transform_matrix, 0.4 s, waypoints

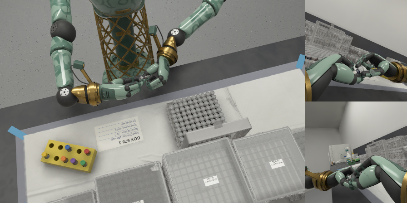R 511 -21 68, -41 84 -35, 75 53 39, 2, tips 13 29 105, 13 50 105, 6 37 55. L 522 -25 45, 25 -92 -29, -95 -17 -26, 0, tips 18 -36 102, 18 -36 54, 5 -33 51. Camera 891 -72 705, -43 10 -90, 26 97 -2
right matrix: -0.514 0.753 -0.410 0.511 0.105 0.530 0.841 -0.021 0.851 0.389 -0.352 0.068; gripper: 0.002; thumb: 0.013 0.029 0.105; index: 0.013 0.050 0.105; middle: 0.006 0.037 0.055
left matrix: -0.187 -0.950 0.248 0.522 -0.344 -0.173 -0.923 -0.025 0.920 -0.258 -0.294 0.045; gripper: 0.000; thumb: 0.018 -0.036 0.102; index: 0.018 -0.036 0.054; middle: 0.005 -0.033 0.051

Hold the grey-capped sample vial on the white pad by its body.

right matrix: -0.514 0.753 -0.410 0.511 0.105 0.530 0.842 -0.021 0.851 0.390 -0.352 0.069; gripper: 0.000; thumb: 0.014 0.036 0.104; index: 0.014 0.045 0.103; middle: 0.005 0.037 0.055
left matrix: -0.188 -0.950 0.249 0.522 -0.344 -0.174 -0.923 -0.025 0.920 -0.259 -0.294 0.045; gripper: 0.003; thumb: 0.007 -0.018 0.103; index: 0.015 -0.034 0.049; middle: 0.004 -0.035 0.056
